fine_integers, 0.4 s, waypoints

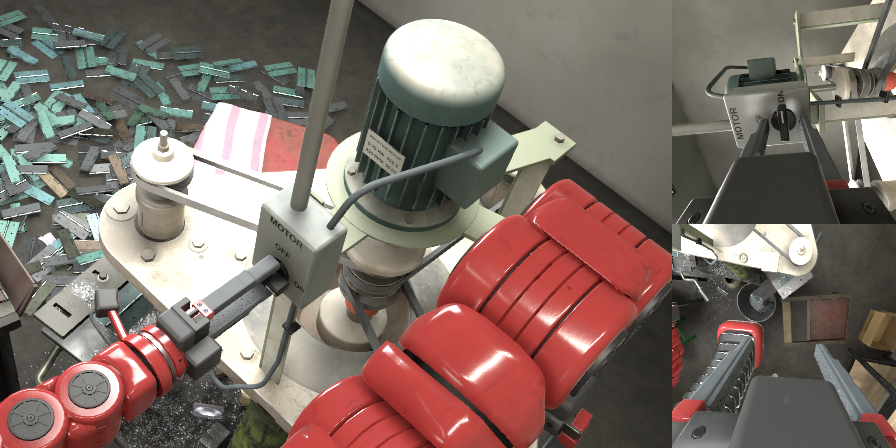R 579 -417 1280, 0 0 -100, 0 -100 0, 80. L 685 -125 1109, 99 -11 0, 0 2 -100, 38. Camera 182 -433 1938, 58 28 -77, 60 -78 17
57913,-41671,128023,-31394,-3,29,8000,68473,-12536,110916,-11420,12979,-12804,3798

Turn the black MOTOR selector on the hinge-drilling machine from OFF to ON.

57906,-41637,128037,-31405,-3,11,8000,67906,-12488,110963,-11402,12991,-12773,4040
